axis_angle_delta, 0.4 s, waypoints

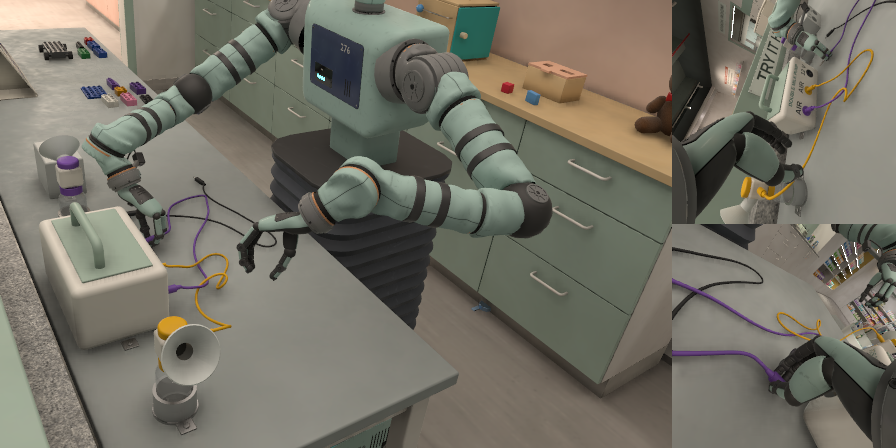R 490 -11 18, 1 1 -100, -39 92 0, 8, tips 13 29 103, 17 49 105, 3 50 105. L 434 345 151, 32 8 -94, -67 72 -17, 26, tips 12 -20 105, 18 -59 105, 4 -59 105. Base. Camera 837 1027 708, -53 -68 -51, -82 56 11

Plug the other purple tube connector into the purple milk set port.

right position: -1.3 -0.6 1.8; rotation: -0.56 -0.11 -0.82 4.4; gripper: 0.0; thumb: 0.1 1.8 -0.7; index: -0.1 -1.2 -0.5; middle: 0.1 -0.6 -0.3
left position: -0.1 0.0 0.0; rotation: 0.91 -0.40 0.11 0.1; gripper: 2.6; thumb: 0.0 0.0 0.0; index: 0.0 0.0 0.0; middle: 0.0 0.0 0.0
base: 0.0 0.0 0.0
